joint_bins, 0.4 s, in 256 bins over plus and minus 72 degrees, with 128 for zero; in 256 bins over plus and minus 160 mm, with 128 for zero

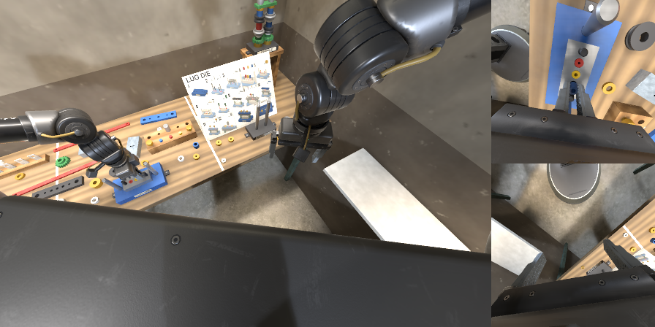R joints 122 11 -113 131 -58 13 -153, 375 -96 298, 0 0 -100, 0 100 0, 110. L joints 85 73 -120 114 -59 -15 73, 351 478 73, 0 1 -100, 82 57 0, 14. Torso joints 872. Base. Camera 115 8 700, 48 6 -88, 12 -99 0

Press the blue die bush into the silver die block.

128 128 128 128 128 128 128 255 128 126 129 120 126 142 124 0 128 128 128 128
